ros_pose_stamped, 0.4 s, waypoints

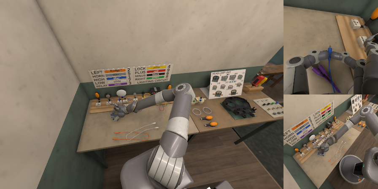R 644 139 53, 46 66 -59, 88 -44 19, 4, tips 0 -17 160, 30 98 176, 0 10 160, -30 101 174. Base. Camera 14 123 889, 64 -29 -71, -41 -91 0
pose: {position: {x: 0.6440, y: 0.1392, z: 0.0530}, orientation: {x: -0.735, y: -0.505, z: -0.423, w: 0.162}}
gripper: {position: 0.0039}
thumb: {thumb_x: 0.0000, thumb_y: -0.0169, thumb_z: 0.1599}
index: {index_x: 0.0303, index_y: 0.0976, index_z: 0.1756}
middle: {middle_x: 0.0000, middle_y: 0.0103, middle_z: 0.1601}
ring: {ring_x: -0.0303, ring_y: 0.1008, ring_z: 0.1738}
base: {forward: 0.0000, left: 0.0000, turn_left: 0.000}

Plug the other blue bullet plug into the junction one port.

pose: {position: {x: 0.6439, y: 0.1392, z: 0.0528}, orientation: {x: -0.735, y: -0.505, z: -0.423, w: 0.162}}
gripper: {position: 0.0005}
thumb: {thumb_x: 0.0000, thumb_y: -0.0070, thumb_z: 0.1531}
index: {index_x: 0.0303, index_y: 0.0948, index_z: 0.1767}
middle: {middle_x: 0.0000, middle_y: -0.0021, middle_z: 0.1534}
ring: {ring_x: -0.0303, ring_y: 0.0965, ring_z: 0.1754}
